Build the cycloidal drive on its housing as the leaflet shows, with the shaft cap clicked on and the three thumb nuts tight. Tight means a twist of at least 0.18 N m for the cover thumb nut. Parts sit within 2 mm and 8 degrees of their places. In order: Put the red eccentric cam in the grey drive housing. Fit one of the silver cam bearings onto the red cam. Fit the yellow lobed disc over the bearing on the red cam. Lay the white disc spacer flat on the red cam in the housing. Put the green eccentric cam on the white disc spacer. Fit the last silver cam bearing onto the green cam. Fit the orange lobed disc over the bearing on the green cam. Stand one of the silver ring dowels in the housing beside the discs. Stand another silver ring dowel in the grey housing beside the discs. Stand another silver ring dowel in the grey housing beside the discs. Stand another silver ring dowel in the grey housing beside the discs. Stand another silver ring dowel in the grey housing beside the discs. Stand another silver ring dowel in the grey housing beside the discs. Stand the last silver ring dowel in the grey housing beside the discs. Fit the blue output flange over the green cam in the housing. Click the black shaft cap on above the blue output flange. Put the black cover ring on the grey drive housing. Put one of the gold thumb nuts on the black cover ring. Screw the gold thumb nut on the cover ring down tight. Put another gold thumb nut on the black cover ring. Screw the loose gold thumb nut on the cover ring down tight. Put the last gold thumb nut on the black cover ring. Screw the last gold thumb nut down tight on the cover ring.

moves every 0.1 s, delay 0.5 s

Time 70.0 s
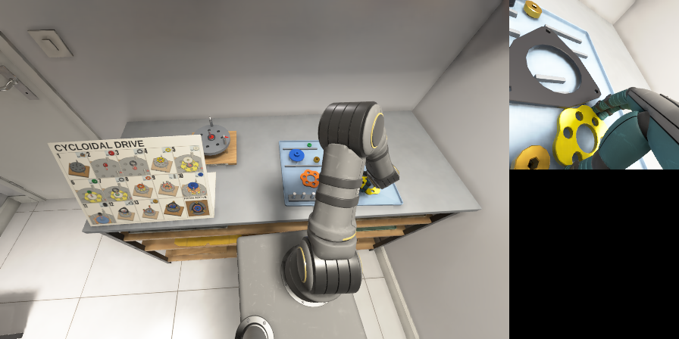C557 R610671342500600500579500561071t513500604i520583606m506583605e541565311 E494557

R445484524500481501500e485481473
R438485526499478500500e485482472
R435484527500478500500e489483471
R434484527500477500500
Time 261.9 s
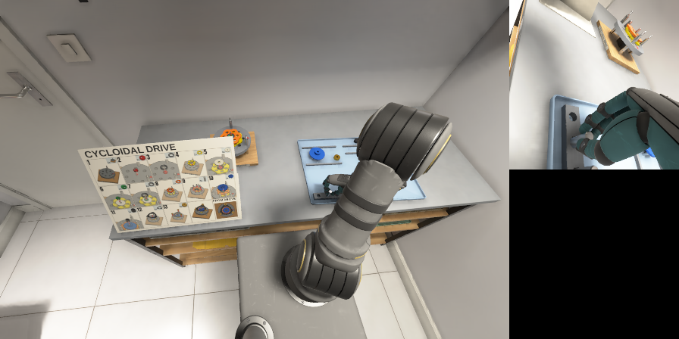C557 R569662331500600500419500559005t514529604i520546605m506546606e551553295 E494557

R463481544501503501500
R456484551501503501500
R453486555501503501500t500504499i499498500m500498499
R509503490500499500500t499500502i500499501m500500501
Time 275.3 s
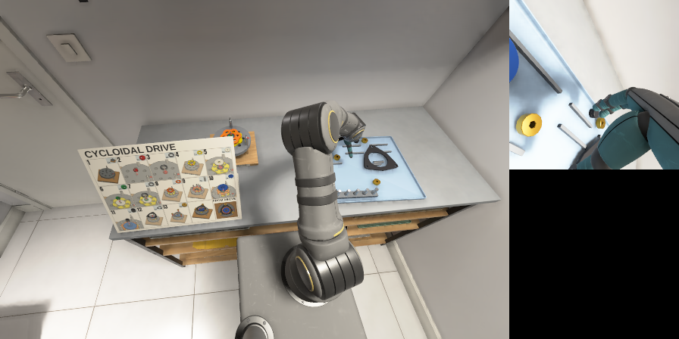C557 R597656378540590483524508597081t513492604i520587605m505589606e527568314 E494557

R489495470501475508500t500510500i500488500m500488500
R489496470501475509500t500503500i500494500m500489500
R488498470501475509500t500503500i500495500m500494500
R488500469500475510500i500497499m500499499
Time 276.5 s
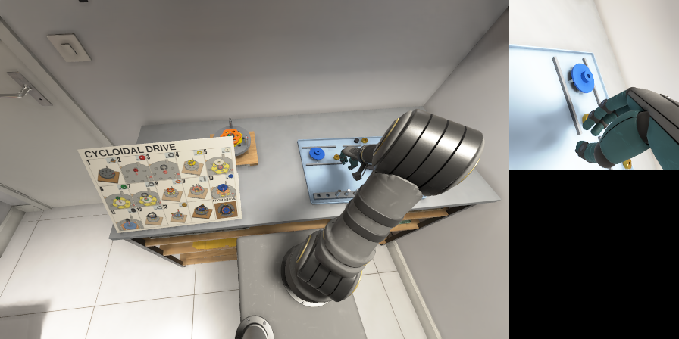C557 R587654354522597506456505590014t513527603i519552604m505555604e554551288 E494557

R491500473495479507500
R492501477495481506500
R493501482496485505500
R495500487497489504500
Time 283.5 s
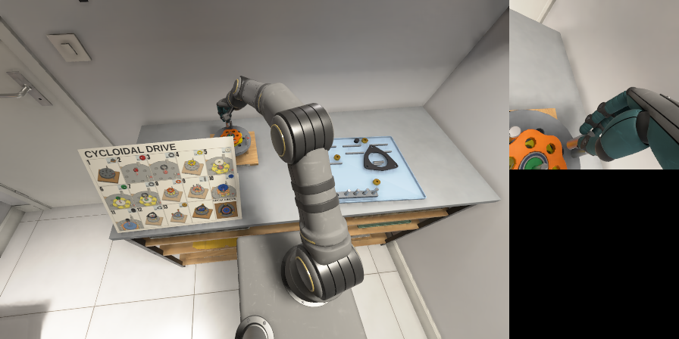C557 R475637397499600505432496573003t513531604i520545605m505549605e522564309 E494557

hold
R502499499t499509497
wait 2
Rm500493497
Rt499509497
hold
Rt499510497
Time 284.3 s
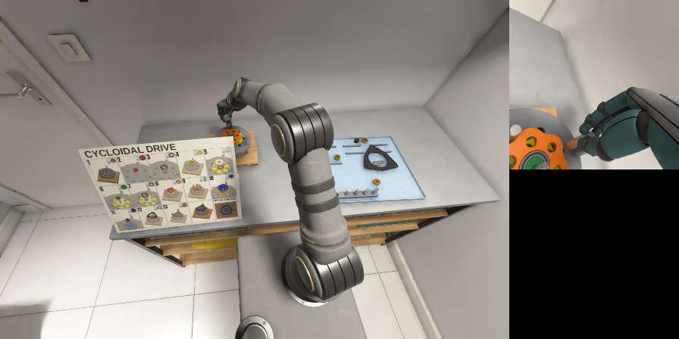C557 R475638397499600505432495573004t513531605i520545605m505549605e522564309 E494557

R500502501
R500504502501500501500
R500506503t499510496i499497499m500492496
R501507502
R501507501
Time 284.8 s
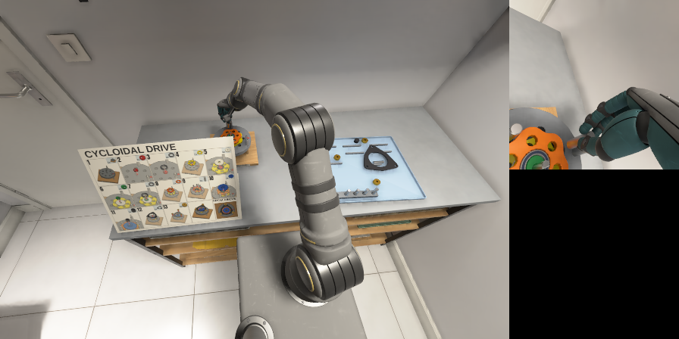C557 R475638397499600505432495573003t513531605i520545605m505549605e522564309 E494557

R501507500
R501507500
R501507500
R501507500
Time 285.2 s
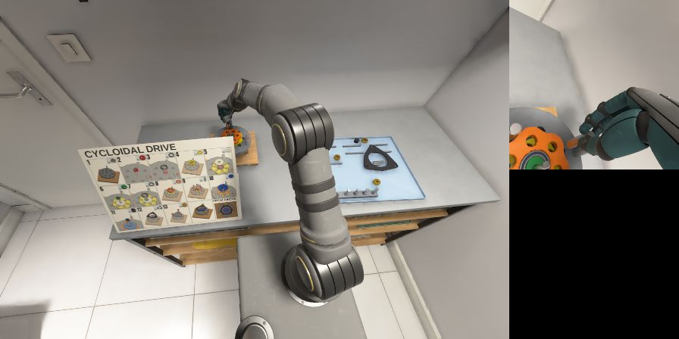C557 R475639398498600506432494573003t513532604i520545605m505549606e522565309 E494557

R501507499
R501507499
R501507499
R501507500
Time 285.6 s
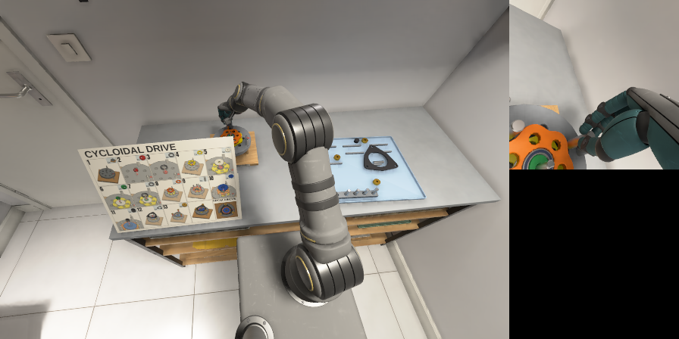C557 R475642398498600506432494573003t513531604i520545605m505549605e522566310 E494557

R501507500
R501507500
R501505500
hold
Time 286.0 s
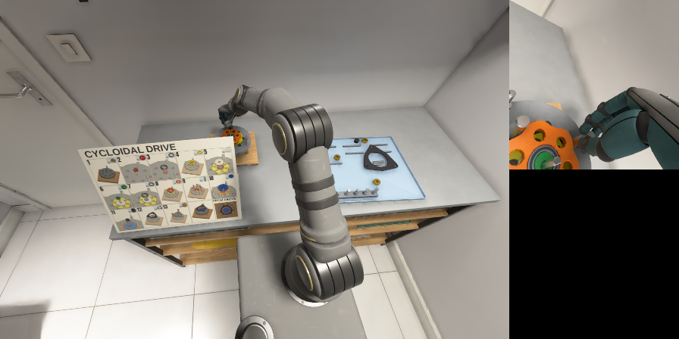C557 R475644397498600506432494573003t513531604i520545605m505549605e522566311 E494557

hold
hold
hold
hold
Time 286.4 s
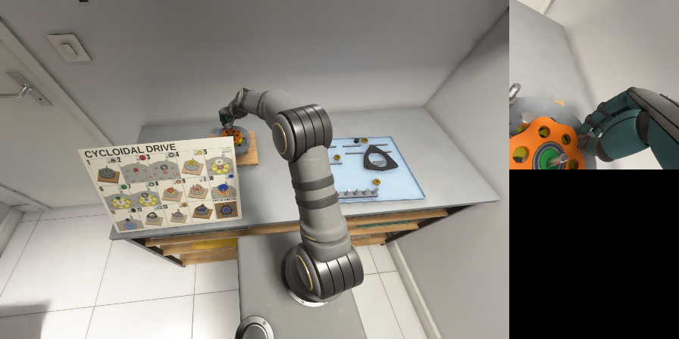C557 R475647397498600506432494573003t513531604i520545605m505549605e523567312 E494557

hold
hold
hold
hold
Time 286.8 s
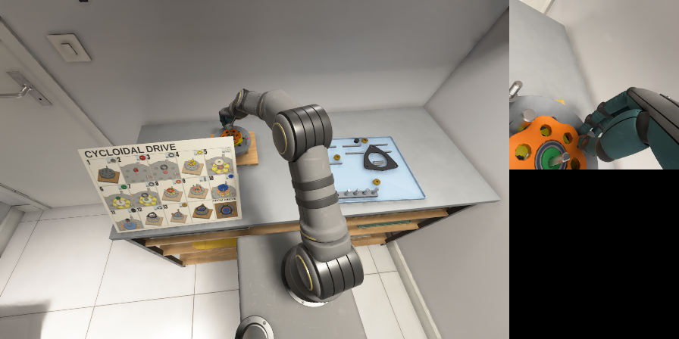C557 R475647397498600506432494573003t513531604i520545605m505549605e523567312 E494557

Rt500507498i499499500m500495498
Rt500501500i500499500m500499500
Rt500499500i500501500m500501500
Rt500499500i500501500m500501500
R500500500t500498500i500503500m500502500
Rt500497500i500503500m500502500
Rt500493500i500508500m500506499
Rt500493499m500505499
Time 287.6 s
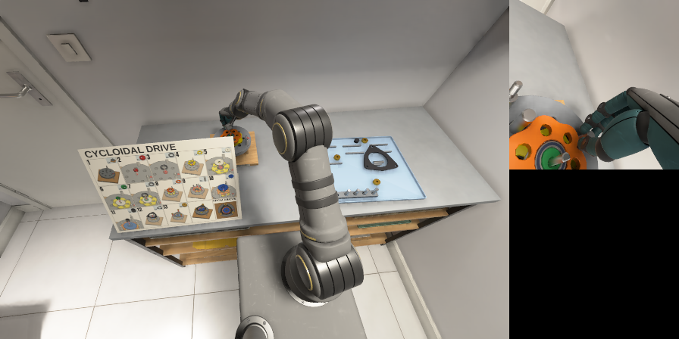C557 R475647397498600506432494573004t513531605i520546605m506549606e523567312 E494557

Rt500493499m500502499
Rt500495500
R501497500m500499500
R501490500
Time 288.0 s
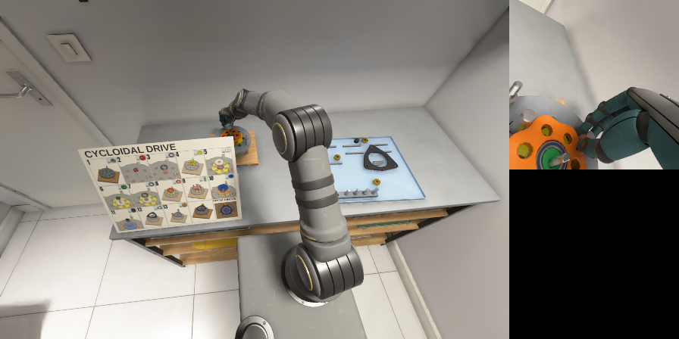C557 R475647397498600506432494573009t513529605i520548605m505552606e523567312 E494557

R504480499500501500500
R511470495t500501500
R523469488499502500500t500503500
R539479478499503500500
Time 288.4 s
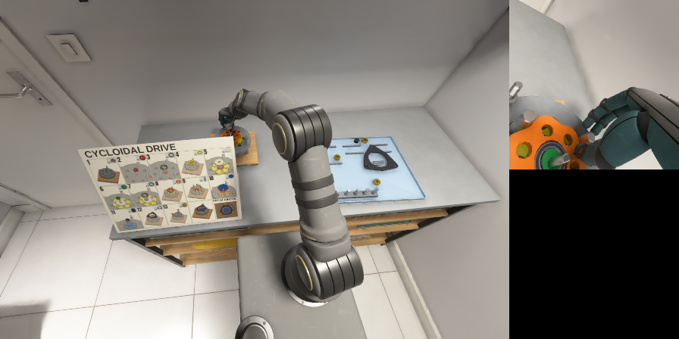C557 R475647397498600506432494573021t513522604i520555605m505556605e523567312 E494557

R553491469499504500500
R562501464499505500500e528473468
R565506462498505500500e528476468
R566508462498505499500
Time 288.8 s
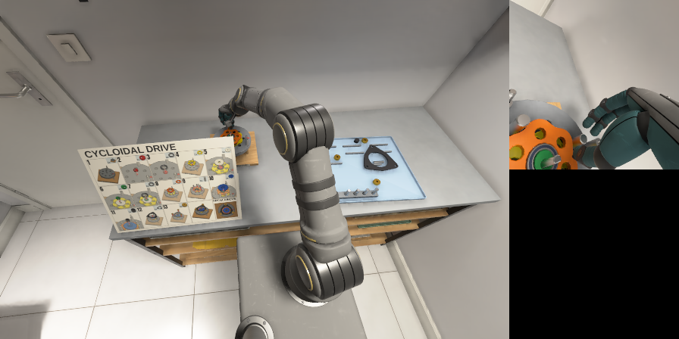C557 R476642397498600506432494573022t513520604i520555605m505555605e523565310 E494557

R566509462498505499500
R566509462498505499500
R566509462498505500500
R566509462498505500500
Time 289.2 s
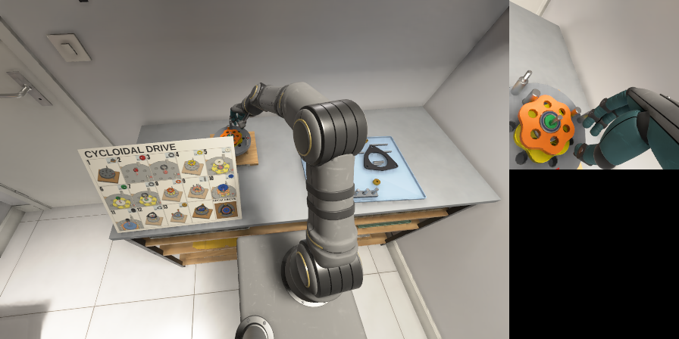C557 R490637389498600506435494576020t513523604i520555605m505555605e531556301 E494557

R566509462499505500500
R566509462499506499500
R566509462498506499500
R565509463498505499500
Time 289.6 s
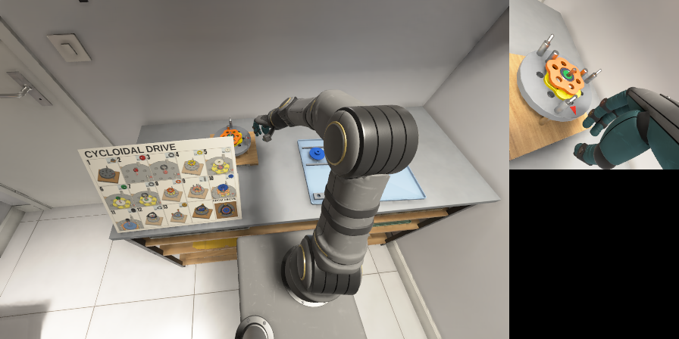C557 R511640376499600504440496580019t513523604i520555605m505555605e539550291 E494557

R565509463498505500500
R565509463498505500500
R565509463498505500500
R565509462498505499500
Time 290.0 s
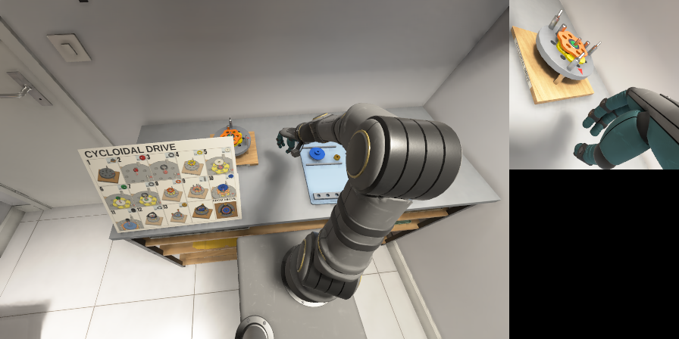C557 R532643364499600504444496583019t513523604i520555605m505555605e542547282 E494557

R564508463499505499500
R561508465499505499500
R554508469499505500500
R545509475498504500500
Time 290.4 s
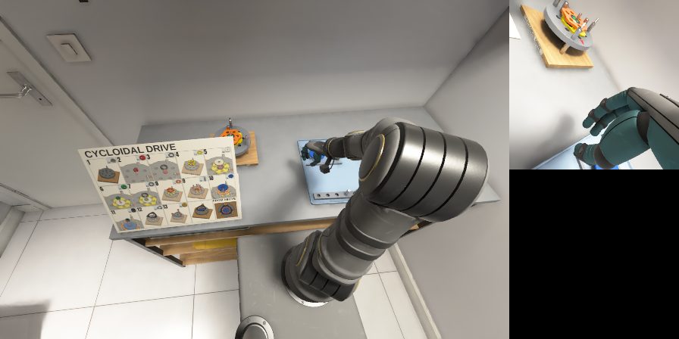C557 R553645352499600502449498586019t513523604i520555605m505555605e544546278 E494557

R533511481
R520513489
R509513495
hold
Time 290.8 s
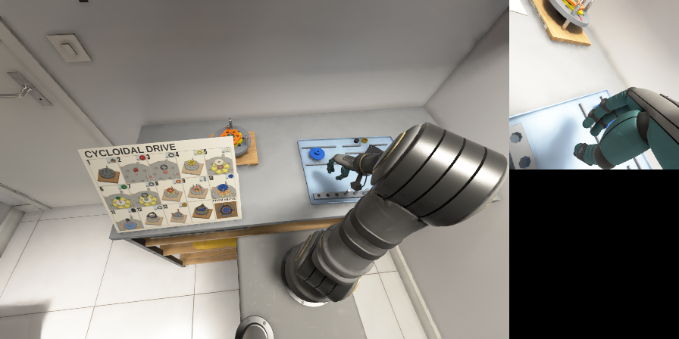C557 R573648340500600501454499589019t513523604i520555605m505555605e549547278 E494557

hold
hold
hold
hold
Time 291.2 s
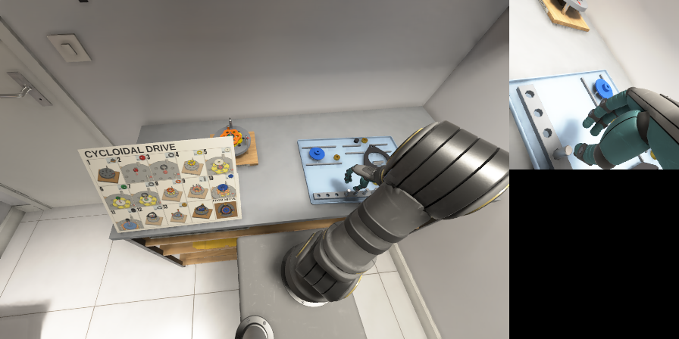C557 R586652332499600500457500590019t513523604i520555605m505555605e554549280 E494557

hold
R500500501
hold
hold
R500505502500499500500
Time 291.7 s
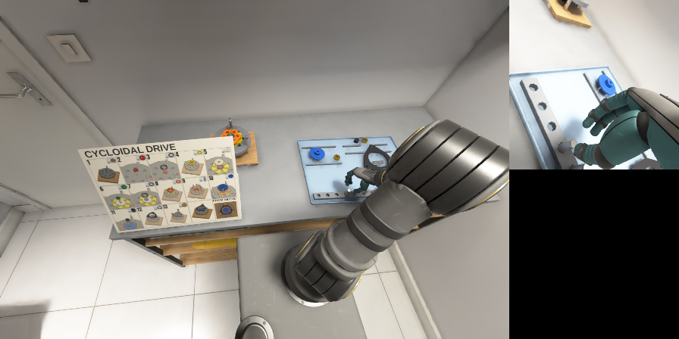C557 R586654332500600500457500590019t513523604i520555605m505555605e556549281 E494557

R500509502500498500500
R500515502500497499500
R500517501500497499500
R500517501
R500515500
R500511500
R500508500
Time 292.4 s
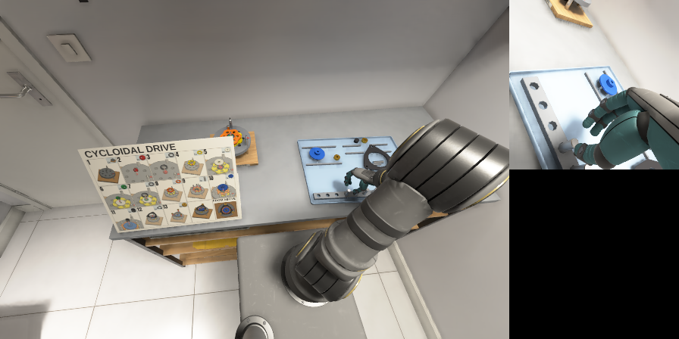C557 R586655332500600500456500590019t513523604i520555605m505555605e557550282 E494557

hold
hold
hold
hold
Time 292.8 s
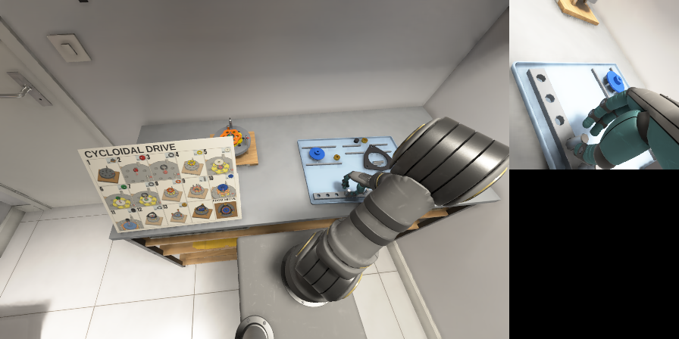C557 R586661332500600500454501589019t513523604i520555605m505555605e560552285 E494557

Rt500504500i500496500m500496500
hold
Rt500504500i500495500m500496500
Rt500504500i500495500m500495500
Rt500504500i500495500
Rt500504500i500495500m500495500
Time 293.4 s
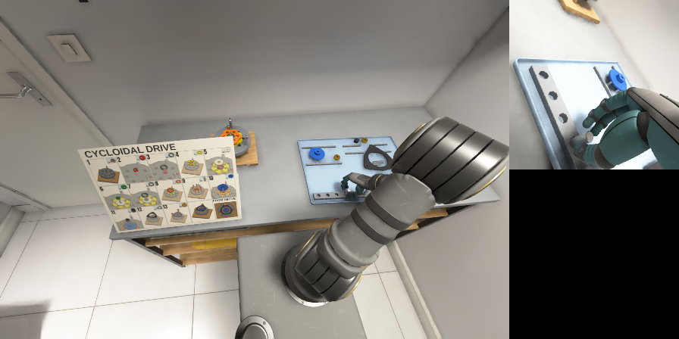C557 R586662332501600500454501589019t513523604i520555605m505555605e561553286 E494557

Rt500499500i500495500m500499500
Rt500503499i499499499m500499499
Rt501508497i499498498m500497498
Rt501511496i499498498
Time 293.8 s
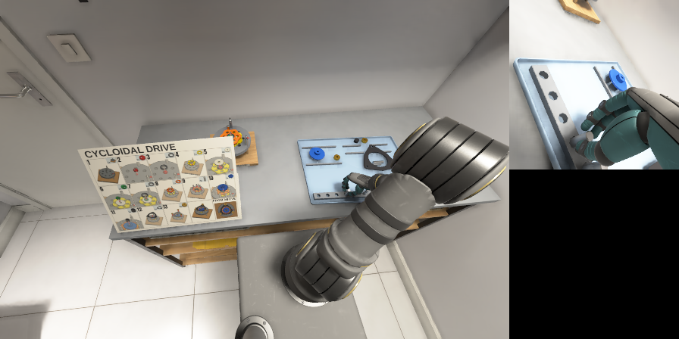C557 R586662332501600500454501589010t513528604i520550605m505550605e561553286 E494557

Rt501508498i499498499
Ri499497499
R500499501i499496499
R500498501
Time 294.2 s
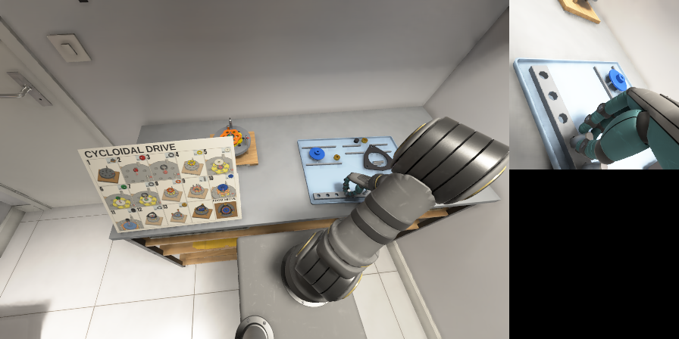C557 R586662332501600500454500589007t513528605i521546606m506548605e561553286 E494557

R500495501t500507498
R500491500m499496499
R500487500
R500483500m499496498
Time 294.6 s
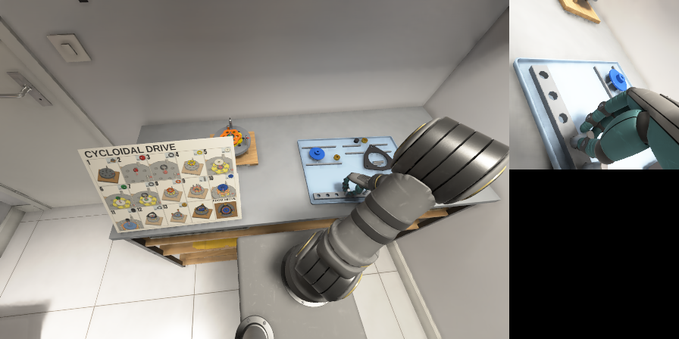C557 R586662332501600500454501589005t513530604i520547605m506548605e561553286 E494557

R499480501t500508498m500496498
R497479501i499495499m500495498
R487480503501498501500t500509497
R471483505501495501500i499495498
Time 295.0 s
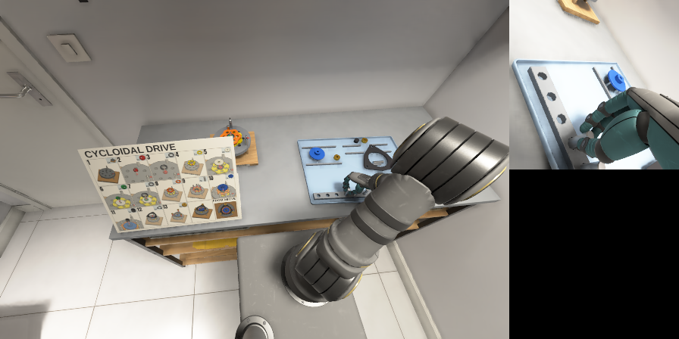C557 R586661333501600500454501589005t513530604i520547605m506548605e560552286 E494557

R453487508501491501500
R439489510501489500500
R431490512501488500500t501510497
R428490512501488501500
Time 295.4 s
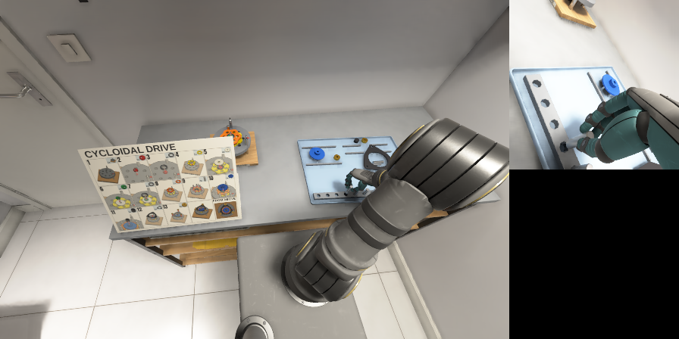C557 R586655332501600500454501589005t513530604i520547605m505548605e557550283 E494557

R427490513501487501500
R427490513501487501500
R428490516501487501500
R429490520501487501500
